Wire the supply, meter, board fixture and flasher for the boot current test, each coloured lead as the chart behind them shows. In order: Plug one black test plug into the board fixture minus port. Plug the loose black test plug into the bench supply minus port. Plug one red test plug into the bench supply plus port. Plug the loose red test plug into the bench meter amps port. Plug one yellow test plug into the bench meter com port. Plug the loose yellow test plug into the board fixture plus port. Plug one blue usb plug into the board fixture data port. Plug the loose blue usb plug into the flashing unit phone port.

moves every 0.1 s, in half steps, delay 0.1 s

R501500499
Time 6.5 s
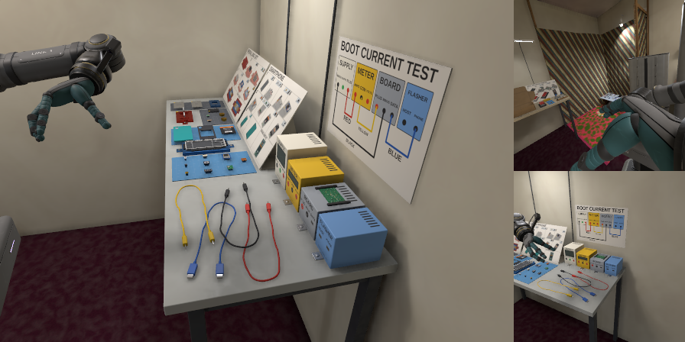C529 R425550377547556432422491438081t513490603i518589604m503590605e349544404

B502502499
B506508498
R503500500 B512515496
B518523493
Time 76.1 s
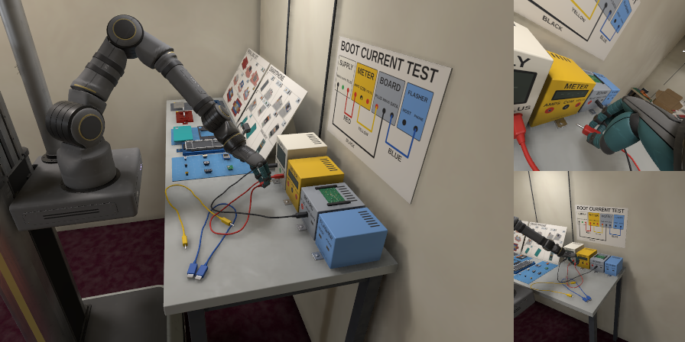C529 R507614442533594498555479419007t513530604i520548606m504550605e416527477

R533536540521552502500e550548517
R539538535517534504500e547548514
R531528526513522502500e535540509
R518516514
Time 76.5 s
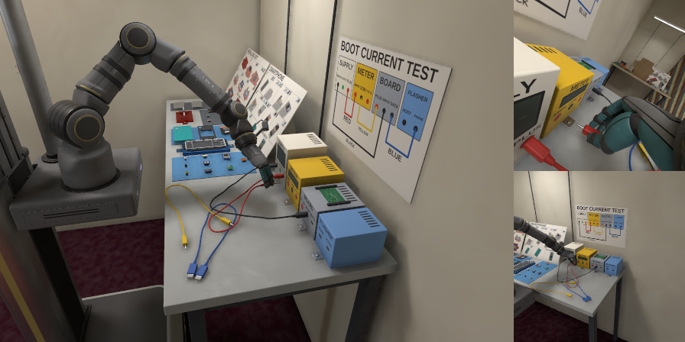C529 R511619448532595498524490404007t513530604i520548606m504550605e424533478

R508506506503504500500
hold
hold
hold
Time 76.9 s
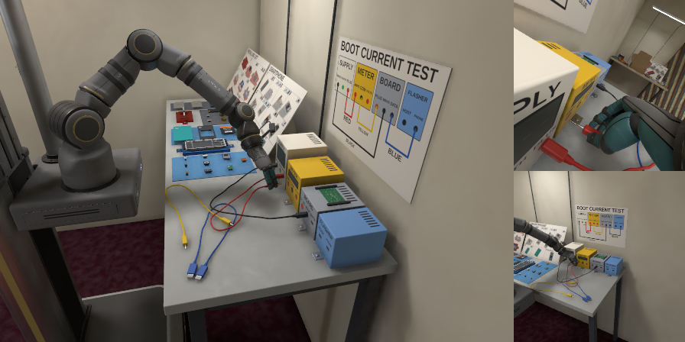C529 R513621451531595499520493402007t513530604i520548606m504550605e426536479

R501498499500504500500
R506498500501508501500
R507498502500514503500e511518509
R510498502500516503500
R510498505499518501500
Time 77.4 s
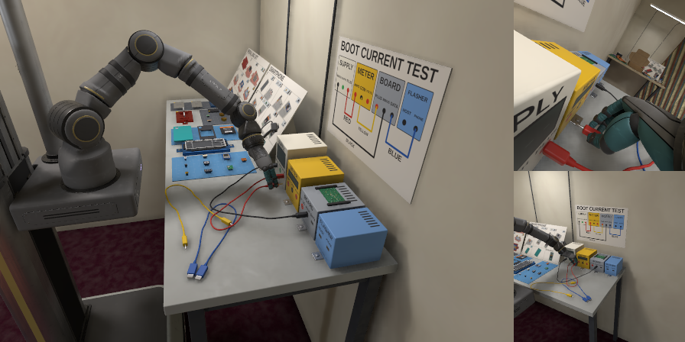C529 R514621451530595498516493401007t513530604i520548606m504550605e427537479

R511498503499516501500e511526509
R511498503e509524510
R513498502e508520509
R514498504e508516506
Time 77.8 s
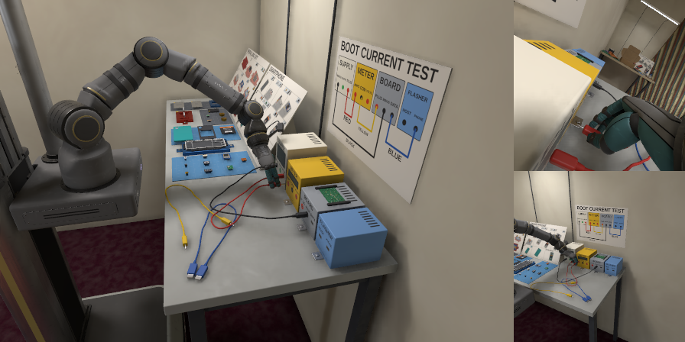C529 R516621451529596494506492400007t513530604i520548606m504550605e429541481

R514500501e507516505
R513500502e505514506
R510500502e505514506
Re503506503
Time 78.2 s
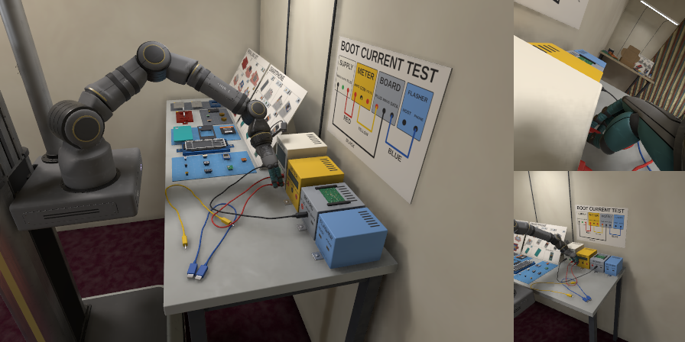C529 R518621452529596494506492400007t513530604i520548606m504550605e430544482

hold
hold
R506500500500502500500t501507499i497493498m500498500
R507500502500506500500t502518494i496485494m500494498e504514504
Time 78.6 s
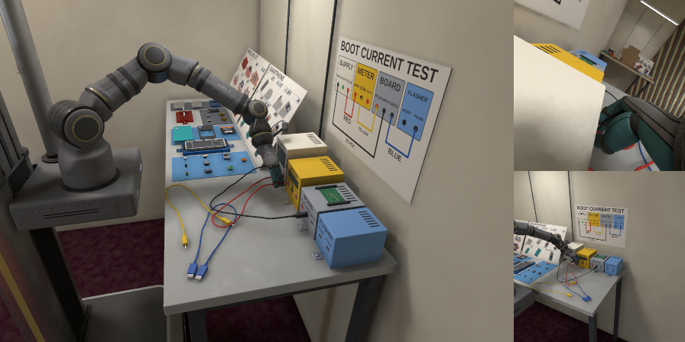C529 R518621452529596494506492400007t513530603i520548606m504550605e430545482

R508500500t504530485i496476488m500489495e504518507
R507500502500506500500t506534480i498474485m500487493e505520509
R508500503501506499500t507535480i498473485e507520507
R510502505501506499500i498474486e507518505
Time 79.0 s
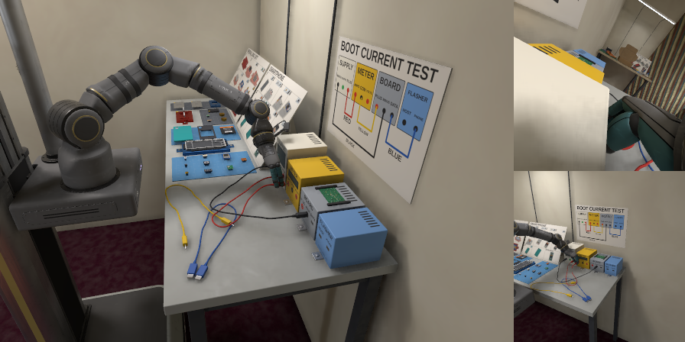C529 R519621452529596493502492400006t510530604i518548606m503550605e431547483

R514502504501506499500e510522502
R518502505500506500500e513524499
R519502507500506500500e514524498
R521500508500506500500
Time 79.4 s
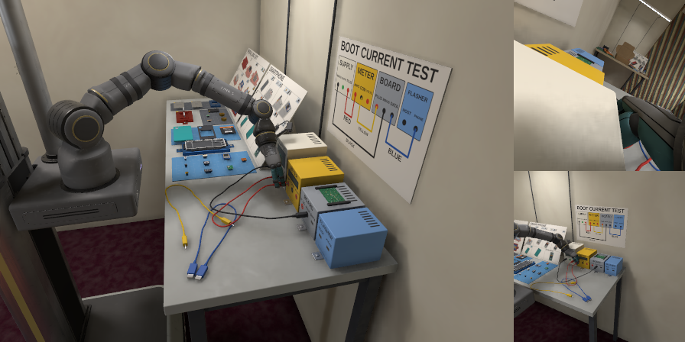C529 R520621452528596492498492400006t509531604i518547606m502551605e432551484

R524500508501506499500
R524502508501506499500t512533482m502484493
R518502508
hold
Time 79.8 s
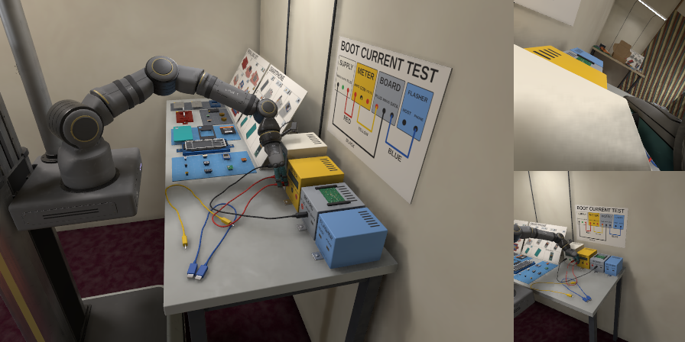C529 R523621453528596491493492401005t505533603i518548606m501552606e435554483

R504502504501494499500
R499502501501490499500t516532482i498473486m504483491
R493500501500488500500
R489500499500490500500
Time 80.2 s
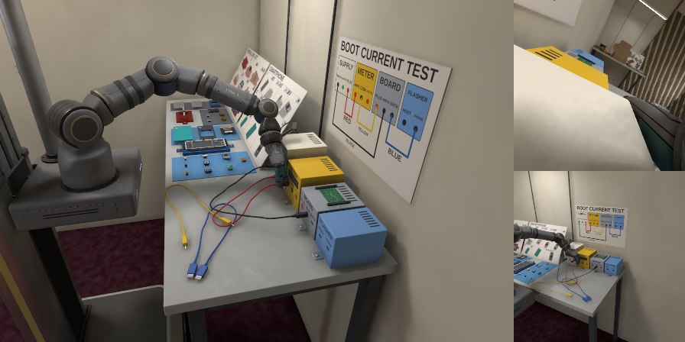C529 R523621453528596492495493400005t506532603i518548606m499552606e435553483

R489500499500492500500
hold
hold
Rt512533480m505485493
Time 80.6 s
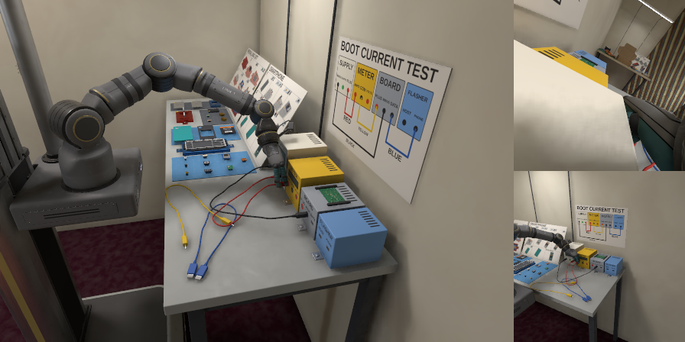C529 R522621453529595493501492400006t509531604i518548606m499551605e432551484

hold
R499498499500500500500
hold
R501498499
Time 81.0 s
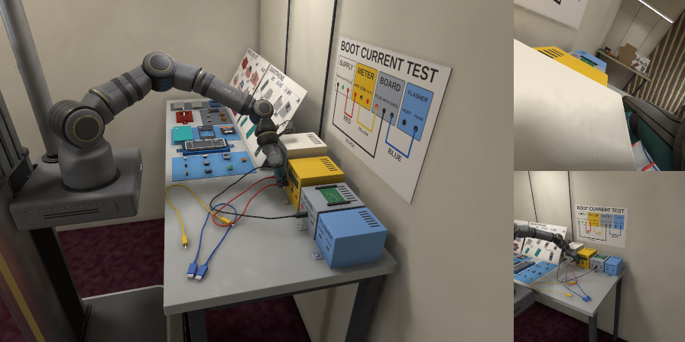C529 R522621453529595493501492400006t510532604i518548607m504551606e432551484

hold
Rt510529485i498476488m500487493
Rt504513495i499489496m500494497
Rt500499500i500501500m501500500
Ri500501500m501501500
Rt501499500i500502500m500502500
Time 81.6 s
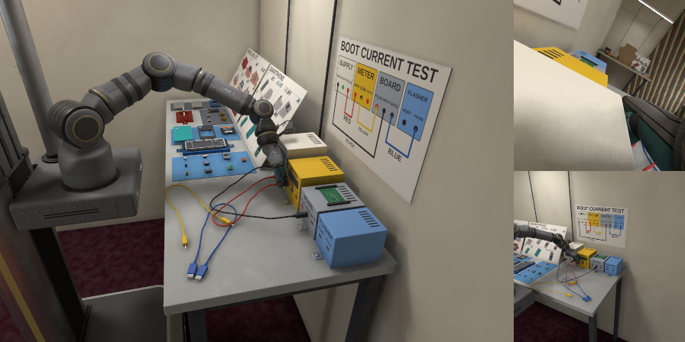C529 R522621453529595493501492400009t509530604i518550607m504552606e432551484

Rt501499500i500502500m500502500
Rt501496499i500504499m500504499
Rt502494500i499507498m500505499
Rt502495501i499504499m500502500
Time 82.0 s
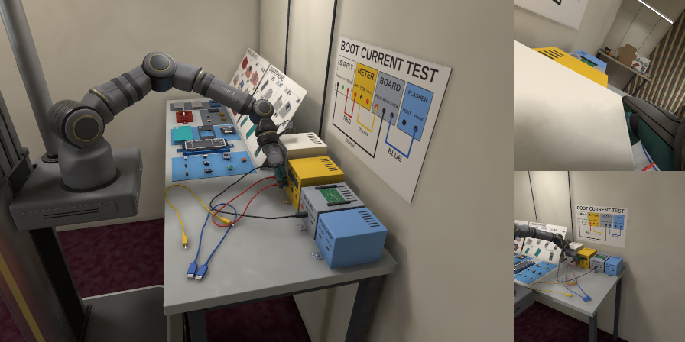C529 R522621453529595493501492400017t511526603i518554606m504557605e432551484

Rm500499500
Ri500499500
R492490497500494500500t501500500
R482476495501486499500
R465458488501480499500m500499500
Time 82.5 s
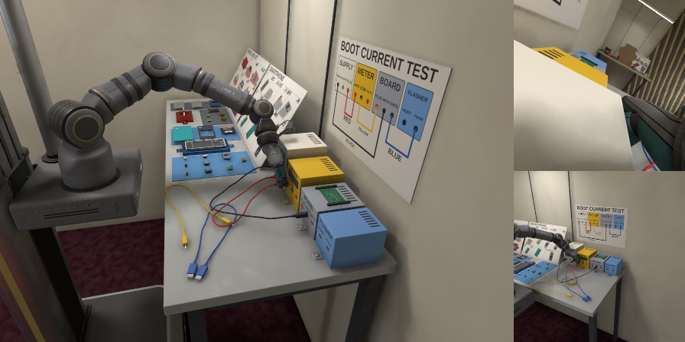C529 R522621453529595493502492400020t512523604i518556605m504556606e432550484

R450446478500480497500
R430456458500506497500
R412474439501540499500
R402488427500566500500e480486505
